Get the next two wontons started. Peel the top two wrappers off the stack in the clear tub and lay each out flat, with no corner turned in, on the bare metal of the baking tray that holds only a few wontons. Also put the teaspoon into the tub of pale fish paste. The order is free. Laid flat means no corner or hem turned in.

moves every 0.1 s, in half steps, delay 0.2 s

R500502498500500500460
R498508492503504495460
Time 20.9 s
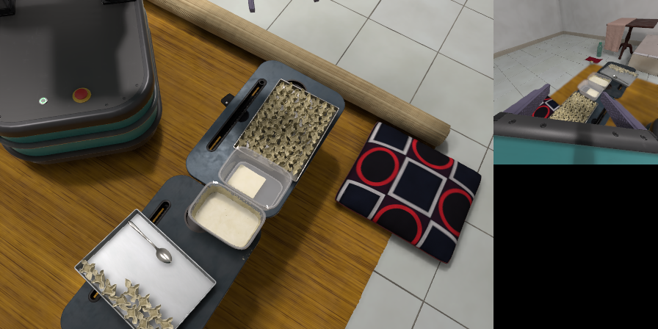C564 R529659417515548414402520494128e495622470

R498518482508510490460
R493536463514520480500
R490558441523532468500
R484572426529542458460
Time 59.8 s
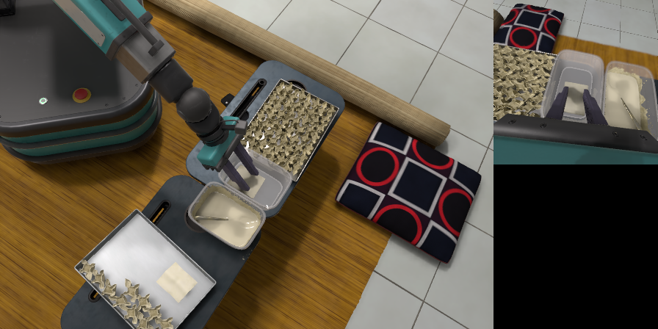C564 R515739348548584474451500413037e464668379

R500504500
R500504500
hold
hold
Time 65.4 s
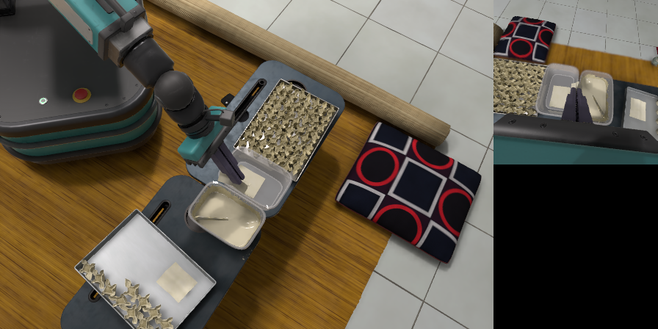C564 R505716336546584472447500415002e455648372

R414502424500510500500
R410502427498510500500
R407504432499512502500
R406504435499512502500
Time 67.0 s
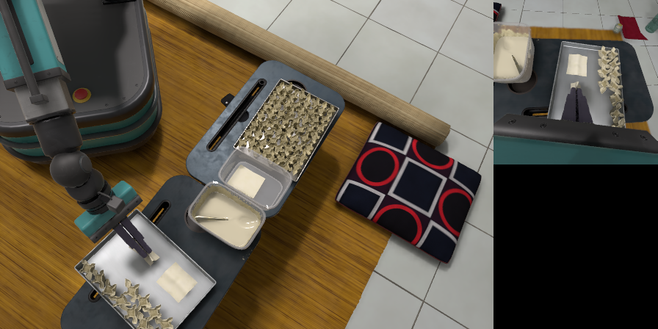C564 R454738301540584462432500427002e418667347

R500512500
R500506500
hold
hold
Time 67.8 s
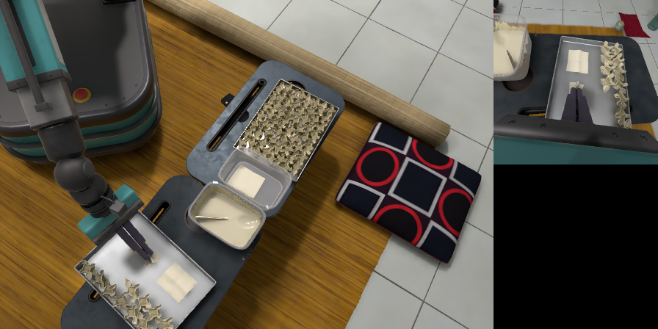C564 R454742301540584462432500427002e418670347

hold
hold
hold
hold
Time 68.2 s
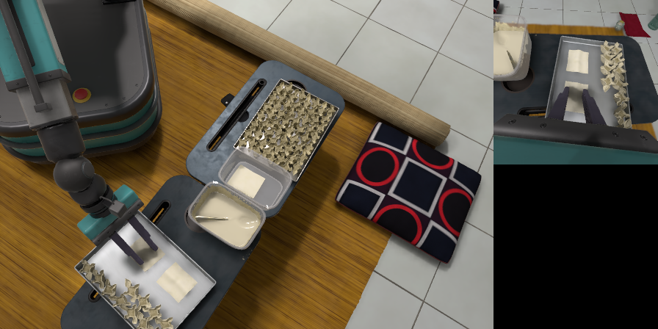C564 R454742301540584463432500427033e418670347

hold
hold
hold
hold
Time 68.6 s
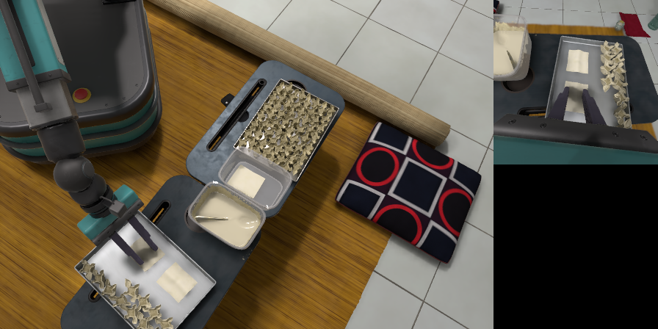C564 R454742301540584463432500427033e418670347

hold
R500490500
R502472500500500502540
R504440493500500500540
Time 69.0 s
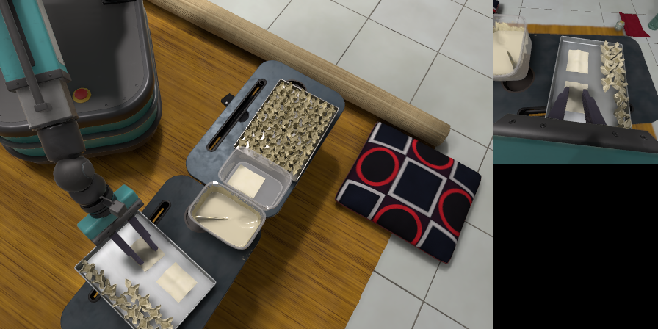C564 R454742301540584463432500427033e418670347

R505416488500500500540
R507404486500500500540
R508408484500500500539
R507430486
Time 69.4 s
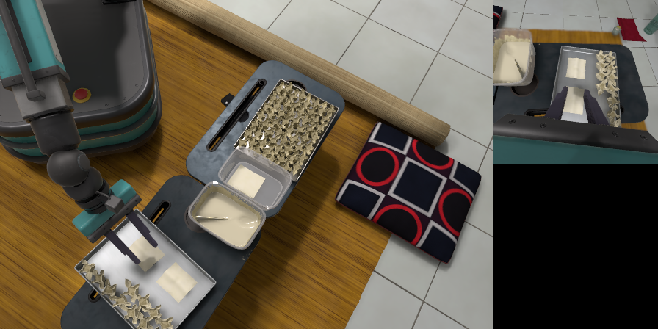C564 R454730300540584463432500427051e418660346

R504458491
R503482495
R501496498
hold
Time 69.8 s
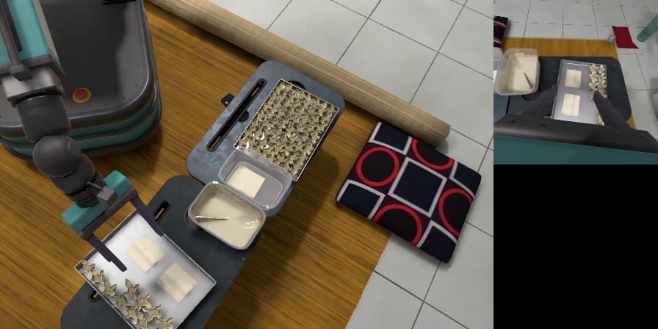C564 R455714297540584463432500427090e419647345

hold
hold
hold
hold
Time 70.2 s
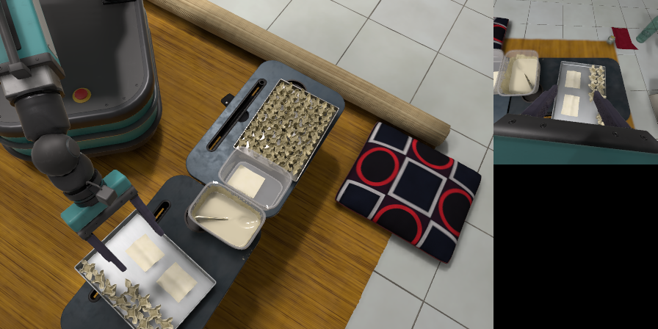C564 R456713297540584463432500427090e419646345

hold
hold
hold
hold
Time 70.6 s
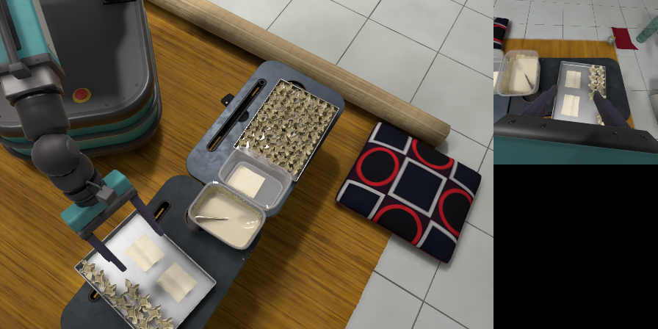C564 R456713297540584463432500427090e419646345

hold
hold
hold
hold
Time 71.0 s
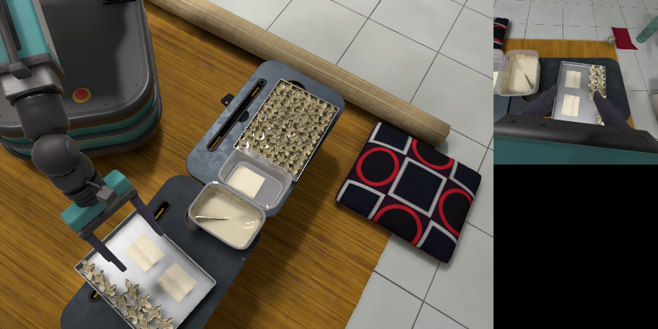C564 R456714297540584463432500427090e419646345

hold
hold
hold
hold
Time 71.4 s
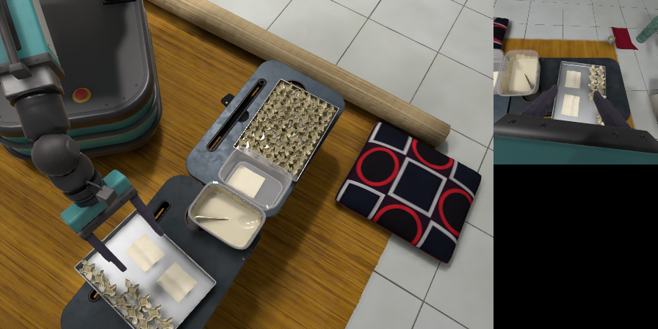C564 R456714297540584463432500427090e419646345

hold
hold
hold
hold
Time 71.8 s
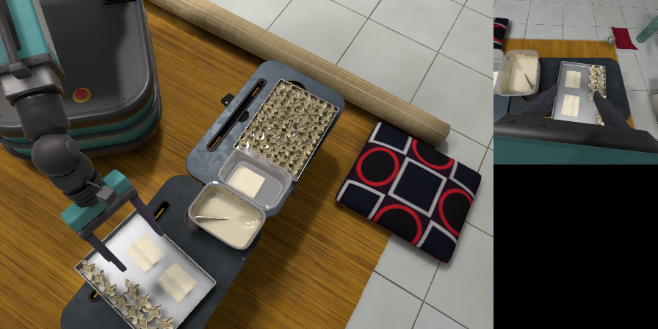C564 R456714297540584463432500427090e419646345

done
